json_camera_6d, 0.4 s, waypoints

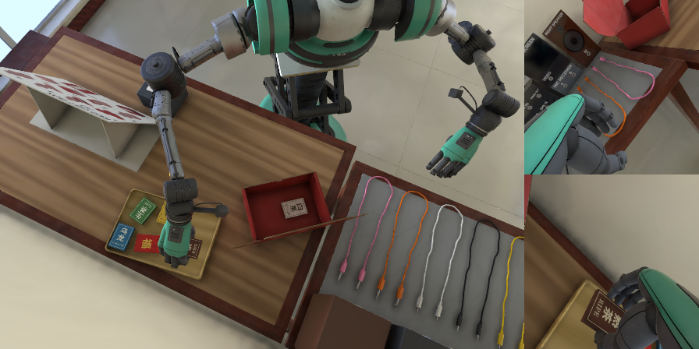R -203 199 867, -4 33 94, -24 91 -33, 47, tips 15 15 124, 21 77 125, 3 78 125, -13 76 122, -28 74 110. L 521 -36 949, -3 45 89, 68 -65 34, 35, tips 15 -22 124, 21 -72 125, 4 -72 125, -12 -72 121, -27 -74 109. Base. Camera 975, 3 -33 -94
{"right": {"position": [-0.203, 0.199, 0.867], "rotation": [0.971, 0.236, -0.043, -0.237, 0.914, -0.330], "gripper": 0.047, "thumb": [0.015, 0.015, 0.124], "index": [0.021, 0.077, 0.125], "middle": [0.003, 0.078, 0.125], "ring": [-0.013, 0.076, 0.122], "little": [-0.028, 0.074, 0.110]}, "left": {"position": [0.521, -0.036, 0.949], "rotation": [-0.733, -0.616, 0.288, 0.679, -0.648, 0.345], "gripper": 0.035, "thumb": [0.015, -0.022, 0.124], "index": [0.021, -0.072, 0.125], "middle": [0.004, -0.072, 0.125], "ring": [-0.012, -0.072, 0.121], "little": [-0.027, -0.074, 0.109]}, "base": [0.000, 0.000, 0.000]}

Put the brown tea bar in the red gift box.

{"right": {"position": [-0.133, 0.129, 0.857], "rotation": [0.991, 0.135, -0.014, -0.132, 0.937, -0.322], "gripper": 0.032, "thumb": [0.016, 0.032, 0.121], "index": [0.020, 0.066, 0.123], "middle": [0.004, 0.072, 0.124], "ring": [-0.013, 0.072, 0.122], "little": [-0.028, 0.073, 0.110]}, "left": {"position": [0.521, -0.036, 0.949], "rotation": [-0.734, -0.616, 0.287, 0.679, -0.648, 0.345], "gripper": 0.035, "thumb": [0.016, -0.022, 0.125], "index": [0.022, -0.072, 0.126], "middle": [0.004, -0.071, 0.125], "ring": [-0.012, -0.072, 0.122], "little": [-0.027, -0.074, 0.109]}, "base": [0.000, 0.000, 0.000]}
